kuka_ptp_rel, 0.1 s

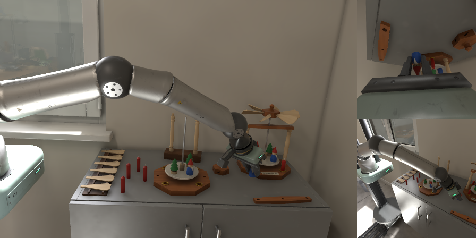R joints 7 68 29 56 -9 30 -34, 826 155 69, 46 36 -81, -62 79 0, 23. Torso joints 524. Camera 521 -693 492, 5 96 -29, 100 -4 5

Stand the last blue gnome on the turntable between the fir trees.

PTP_REL {A1 -4.33, A2 -2.98, A3 -5.69, A4 0.90, A5 0.38, A6 -0.40, A7 8.87}
GRIP(0.1)
